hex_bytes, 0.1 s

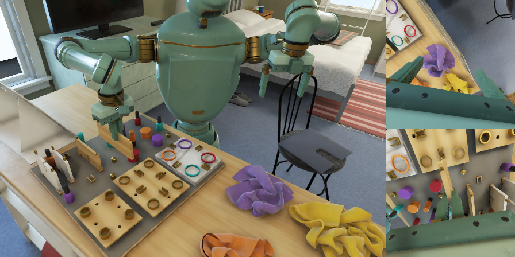R -211 481 622, 0 100 0, -65 0 -76, 7. L 281 341 680, 0 100 0, 99 0 10, 110. Camera 634, 3 58 81, 100 -5 0

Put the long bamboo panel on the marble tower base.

8C3723820800800800FFF800800800800800800000
